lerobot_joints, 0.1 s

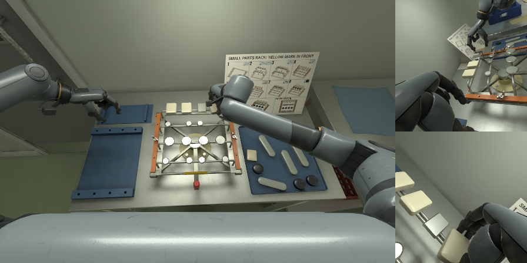R joints 34 42 -58 106 22 -62 54, 574 -77 179, -1 1 -100, 97 26 -1, 50, tips 16 11 123, 26 77 125, 6 77 124, -13 41 58. L joints 17 85 -32 104 123 -48 -45, 494 322 231, -12 -23 -97, -64 76 -11, 24, tips 17 -18 124, 26 -74 125, 6 -44 75, -13 -40 66. Torso joints 869. Base. Head 0 60. Camera 117 0 753, 50 0 -87, 0 -100 0
{"right_j1.pos": 33.9, "right_j2.pos": 42.4, "right_j3.pos": -57.7, "right_j4.pos": 105.7, "right_j5.pos": 22.2, "right_j6.pos": -62.4, "right_j7.pos": 54.2, "right_grip.pos": 52, "right_thumb_x.pos": 16.2, "right_thumb_y.pos": 10.8, "right_thumb_z.pos": 123.2, "right_index_x.pos": 26.3, "right_index_y.pos": 77.3, "right_index_z.pos": 124.8, "right_middle_x.pos": 5.6, "right_middle_y.pos": 77.3, "right_middle_z.pos": 124.4, "right_ring_x.pos": -13.4, "right_ring_y.pos": 41.4, "right_ring_z.pos": 58.3, "left_j1.pos": 17.4, "left_j2.pos": 85.0, "left_j3.pos": -32.4, "left_j4.pos": 103.9, "left_j5.pos": 123.2, "left_j6.pos": -47.9, "left_j7.pos": -44.8, "left_grip.pos": 25, "left_thumb_x.pos": 16.9, "left_thumb_y.pos": -18.5, "left_thumb_z.pos": 123.9, "left_index_x.pos": 26.0, "left_index_y.pos": -74.5, "left_index_z.pos": 125.0, "left_middle_x.pos": 5.6, "left_middle_y.pos": -43.9, "left_middle_z.pos": 74.9, "left_ring_x.pos": -13.1, "left_ring_y.pos": -40.0, "left_ring_z.pos": 66.4, "t1.pos": 869.2, "forward.pos": 0.0, "left.pos": 0.0, "turn_left.pos": 0.0, "pan.pos": -0.1, "tilt.pos": 59.9}

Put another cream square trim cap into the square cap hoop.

{"right_j1.pos": 36.9, "right_j2.pos": 31.8, "right_j3.pos": -59.5, "right_j4.pos": 98.7, "right_j5.pos": 14.9, "right_j6.pos": -71.2, "right_j7.pos": 64.9, "right_grip.pos": 36, "right_thumb_x.pos": 16.6, "right_thumb_y.pos": 17.7, "right_thumb_z.pos": 122.8, "right_index_x.pos": 26.4, "right_index_y.pos": 73.6, "right_index_z.pos": 123.9, "right_middle_x.pos": 5.6, "right_middle_y.pos": 74.6, "right_middle_z.pos": 123.7, "right_ring_x.pos": -13.3, "right_ring_y.pos": 41.5, "right_ring_z.pos": 58.3, "left_j1.pos": 17.3, "left_j2.pos": 85.1, "left_j3.pos": -32.3, "left_j4.pos": 104.2, "left_j5.pos": 123.2, "left_j6.pos": -47.8, "left_j7.pos": -44.7, "left_grip.pos": 25, "left_thumb_x.pos": 16.5, "left_thumb_y.pos": -17.7, "left_thumb_z.pos": 123.7, "left_index_x.pos": 26.0, "left_index_y.pos": -74.5, "left_index_z.pos": 124.9, "left_middle_x.pos": 5.6, "left_middle_y.pos": -43.9, "left_middle_z.pos": 74.8, "left_ring_x.pos": -13.3, "left_ring_y.pos": -40.5, "left_ring_z.pos": 66.5, "t1.pos": 869.1, "forward.pos": 0.0, "left.pos": 0.0, "turn_left.pos": 0.0, "pan.pos": 0.0, "tilt.pos": 59.9}
